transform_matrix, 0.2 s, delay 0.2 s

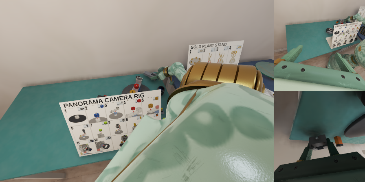R 349 -652 44, 72 -2 -69, 0 100 -2, 45. L 490 311 411, 23 -72 -65, -96 -29 -2, 110. Base. Head -54 50. Camera 93 -63 621, 37 -52 -77, -81 -58 0
right matrix: -0.689 0.004 0.724 0.349 -0.013 1.000 -0.018 -0.652 -0.724 -0.022 -0.689 0.044; gripper: 0.045
left matrix: 0.168 -0.958 0.231 0.490 -0.627 -0.285 -0.725 0.311 0.760 -0.023 -0.649 0.411; gripper: 0.110
base: 0.000 0.000 0.000
head: -0.948 0.881

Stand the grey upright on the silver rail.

right matrix: -0.686 -0.232 0.689 0.406 -0.217 0.970 0.110 -0.607 -0.694 -0.074 -0.716 0.106; gripper: 0.035
left matrix: 0.169 -0.958 0.231 0.490 -0.627 -0.285 -0.725 0.311 0.760 -0.023 -0.649 0.411
